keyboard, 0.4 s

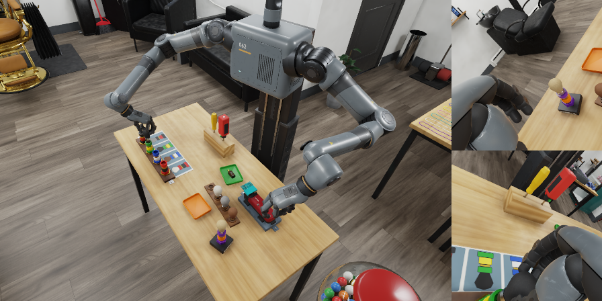R -385 908 1082, 0 100 -1, 100 0 6, 29, tips 17 23 123, 26 69 124, 6 69 125, -13 42 57. L 183 776 527, 0 100 0, 99 0 16, 58, tips 17 -10 124, 27 -84 125, 6 -85 125, -13 -40 66. Base. Camera 1064, 1 69 72, 100 -1 0

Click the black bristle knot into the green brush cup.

R> f9 x15
